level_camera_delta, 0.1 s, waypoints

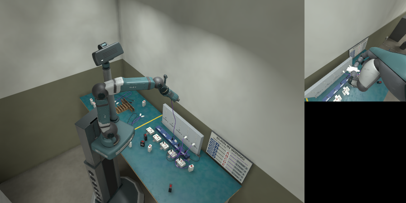R 156 980 1186, 4 82 57, 84 27 -46, 4, tips 18 33 107, 20 59 109, 6 45 63. Base. Camera 1617, 1 65 76, 100 -1 0

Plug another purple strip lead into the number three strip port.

R500500500500500500496t502512494i502485490m500501499 B500500500
